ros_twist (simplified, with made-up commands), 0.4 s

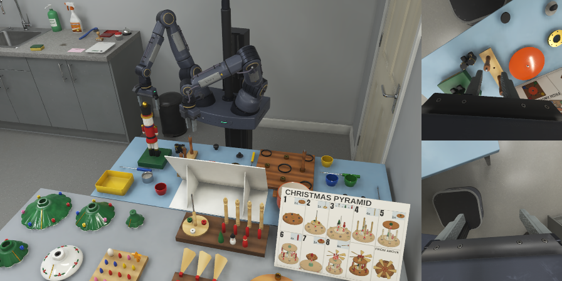R 271 -380 890, 0 0 -100, 0 -100 0, 110. L 443 9 938, 0 0 -100, 37 93 0, 36. Base. Camera 1705 822 1902, -71 -40 -58, -45 89 -6

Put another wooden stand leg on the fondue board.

right_twist: {linear: {x: 0.000, y: -0.001, z: 0.000}, angular: {x: 0.00, y: 0.00, z: 0.00}}
right_gripper: {position: 0.110}
left_twist: {linear: {x: 0.004, y: -0.034, z: 0.001}, angular: {x: 0.02, y: 0.01, z: 0.09}}
left_gripper: {position: 0.036}
cmd_vel: {linear: {x: 0.000, y: 0.000}, angular: {z: 0.000}}
